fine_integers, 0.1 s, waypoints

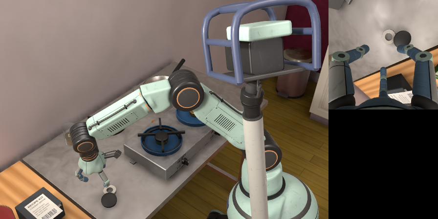R 469 268 102, 7 -24 -97, -14 96 -24, 73, tips 0 -44 147, 38 22 146, -38 22 147. Base. Camera -163 1000 1137, 35 -71 -62, -90 -43 -1
46937,26809,10172,-2217,30572,-3747,7256,0,-4448,14655,3831,2190,14640,-3811,2246,14691,0,0,0

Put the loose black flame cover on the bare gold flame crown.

43957,27795,9142,-5345,30112,-3843,7360,0,-4452,14652,3818,2231,14647,-3798,2247,14698,78,55,3
